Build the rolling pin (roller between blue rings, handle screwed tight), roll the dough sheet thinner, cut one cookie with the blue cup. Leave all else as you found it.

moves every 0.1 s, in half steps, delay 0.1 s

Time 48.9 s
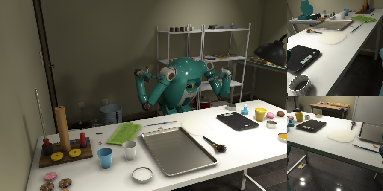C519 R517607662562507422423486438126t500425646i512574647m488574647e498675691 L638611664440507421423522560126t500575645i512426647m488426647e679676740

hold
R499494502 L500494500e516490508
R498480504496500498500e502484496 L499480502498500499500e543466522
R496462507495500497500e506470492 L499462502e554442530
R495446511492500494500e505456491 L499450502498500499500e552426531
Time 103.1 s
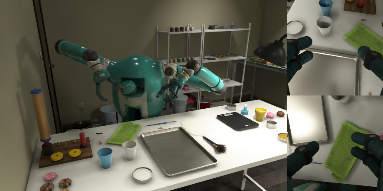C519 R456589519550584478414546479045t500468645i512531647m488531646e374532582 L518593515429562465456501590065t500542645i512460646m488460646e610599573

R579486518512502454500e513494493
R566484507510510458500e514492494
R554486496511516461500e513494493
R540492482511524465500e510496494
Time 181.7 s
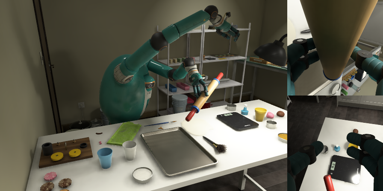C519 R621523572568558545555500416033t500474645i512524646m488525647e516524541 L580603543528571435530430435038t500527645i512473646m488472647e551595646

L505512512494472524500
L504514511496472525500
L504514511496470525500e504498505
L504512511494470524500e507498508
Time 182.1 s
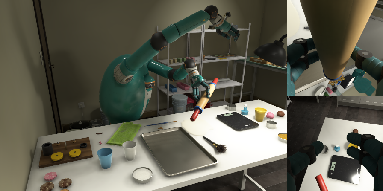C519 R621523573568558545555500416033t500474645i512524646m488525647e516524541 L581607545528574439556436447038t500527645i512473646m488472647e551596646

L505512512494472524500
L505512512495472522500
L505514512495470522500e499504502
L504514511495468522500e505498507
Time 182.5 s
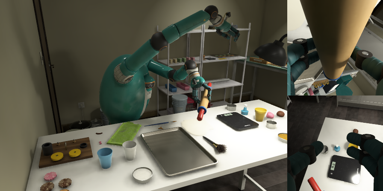C519 R621523573569558545555500416033t500474645i512524646m488525647e516524541 L582611548528577443578447467038t500527645i512473646m488472647e551597647

L504514513495468522500e502500505
L504512513495470522500e497508501
L505510512494470521500e496508500
L504514511494468521500e504502505
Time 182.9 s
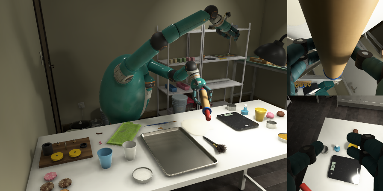C519 R622523573568558545555500416033t500474645i512524646m488525647e516524541 L584614550528580447590459486038t500527645i512473646m488472647e551598647

L504510513495468520500e506496505
L504512513496468521500e501504503
L504512513496468521500e498506499
L504514513495468520500e504500506
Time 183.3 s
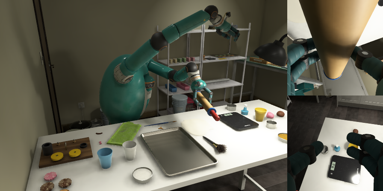C519 R622523573568558545555500416033t500474645i512524646m488525647e516524541 L585618553528583451596474511038t500527645i512473646m488472647e551599648

L504510513495468518500t500476492m500524491e507496508
L504510513495468518500
L504514513495468518500
L505508512494468517500
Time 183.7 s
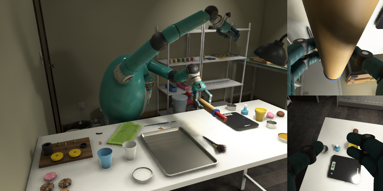C519 R622523573568558545555500416033t500474645i512524646m488525647e516524541 L586621556528585455593488536038t500528645i512474646m488473646e551600649

L503510513494468517500e505496507
L503510513495472513500e507494508
L504504509497480510500
L500504504499490506500
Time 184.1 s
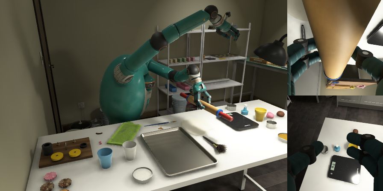C519 R621523573568558545555500416033t500474645i512524646m488525647e516524541 L587624558528586458584499554038t500528645i512474646m488473646e552600650

L499498502
hold
Lt500474491i500518495
hold
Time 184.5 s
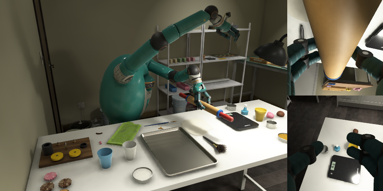C519 R621523573568558545555500416033t500474645i512524646m488525647e516524541 L587624558528587459583500555038t500528645i512474646m488473646e552600650

hold
hold
L501496503
hold
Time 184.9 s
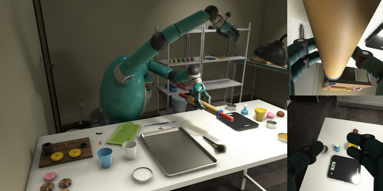C519 R621523573568558545555500416033t500474645i512524646m488525647e516524541 L587624558528587459583500555038t500528645i512474646m488473646e552600650

hold
hold
hold
hold
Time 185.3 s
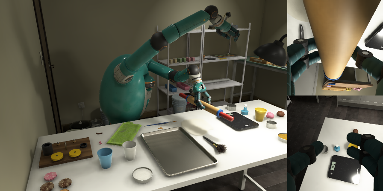C519 R621523573568558545555500416033t500474645i512524646m488525647e516524541 L587624559528587459583500555038t500528645i512474646m488473646e552600650

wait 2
L500500500
L498516499496500498500
L497536501495500497500
L499548502495500497500
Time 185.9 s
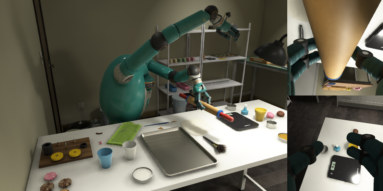C519 R621523572568558545555500416033t500474645i512524646m488525647e516524541 L587628558528586457583500555038t500528645i512474646m488473646e552603651

L501552503494500495500
L499552502494500495500e499532520
L500548500495500497500e503520520
L502542501e503514513
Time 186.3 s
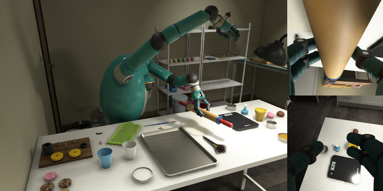C519 R621523573568558545555500416033t500474645i512524646m488525647e516524541 L587639558531583454583500555038t500528645i512474646m488473646e551610655

L499538502
L497532501
L497526501
L499520502
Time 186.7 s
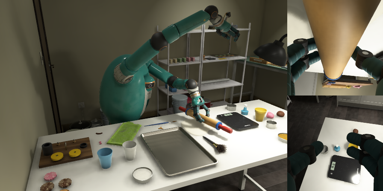C519 R621523573568558545555500416033t500474645i512524646m488525647e516524541 L587647558531583454583500555038t500528645i512474646m488473646e550613657

L500512500
L500508500
L498510499t500480494i500514497m500517495
Lt500493498i500505499m500506498
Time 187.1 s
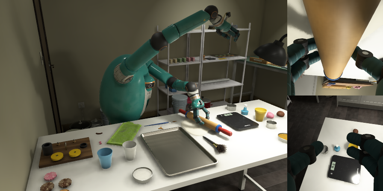C519 R621523573568558545555500416033t500474645i512524646m488525647e516524541 L587651558531583453583500555038t500528645i512474646m488473646e549614657

Lt500501500i500499500m500499500
L500496500t500502500i500498500m500498500
Lt500503500i500497500m500497500
Lt500503500i500497500m500496500
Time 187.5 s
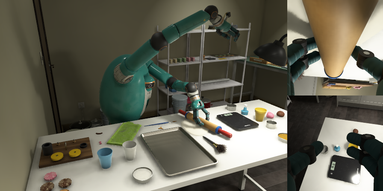C519 R621523573569558545555500416033t500474645i512524646m488525647e516524541 L587651558531583453583500555043t500531645i512471646m488471646e549614656

Lt500507500i500493500m500493500
Lt500506500
Lt500504500i500495500
hold
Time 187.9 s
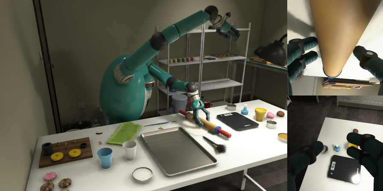C519 R621523573568558545555500416033t500474645i512524646m488525647e516524541 L587651558531583453583500555056t500537645i512465646m488464646e549615657

hold
Li500499500
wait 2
R497508496496498500500t500492500i500509500m500508500 L500476500
R496520491493494501500 L499450502
